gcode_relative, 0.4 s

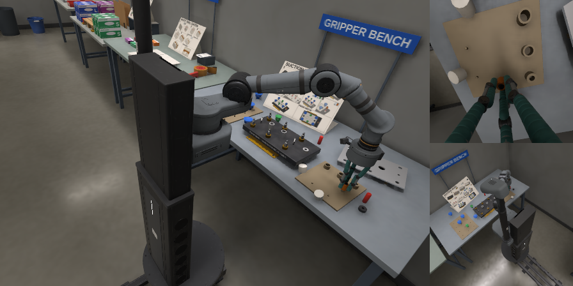R 494 -410 50, 0 0 -100, 89 46 0, 20. Base. Camera -408 -629 748, 53 61 -59, 79 -60 8

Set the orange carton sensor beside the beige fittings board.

G91 G1 X-0.4 Y-0.2 Z-7.6 A0.0 B0.0 C0.0 S12.9
